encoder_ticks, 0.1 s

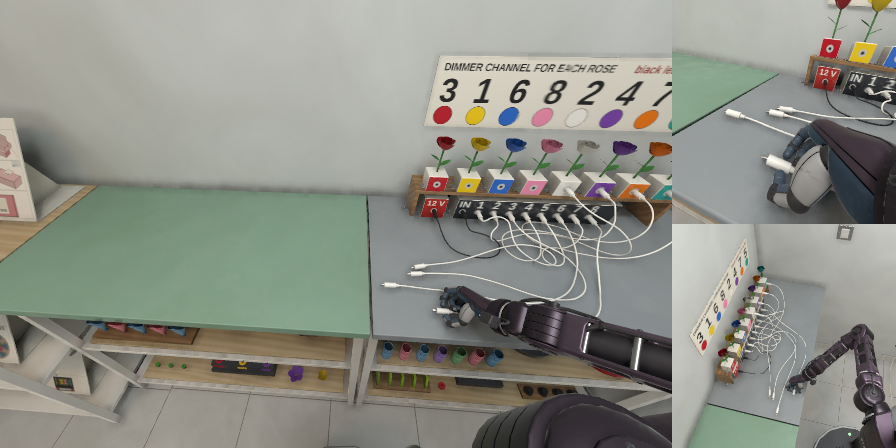R joints 94 115 -136 121 27 -10 88, 300 -371 -2, 25 48 -84, 89 -46 0, 9, tips 15 24 90, 15 55 91, 5 36 62, -8 34 55, -18 33 50. Torso joints 637. Base. Camera 125 -36 544, 67 -29 -68, -39 -92 0
3117,3355,495,3429,2353,1938,3045,9,15,24,90,15,55,91,5,36,62,-8,34,55,-18,33,50,637,0,0,2048

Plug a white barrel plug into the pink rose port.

3120,3355,492,3428,2352,1938,3045,9,15,24,90,15,55,91,5,36,61,-8,34,55,-18,33,50,637,0,0,2048
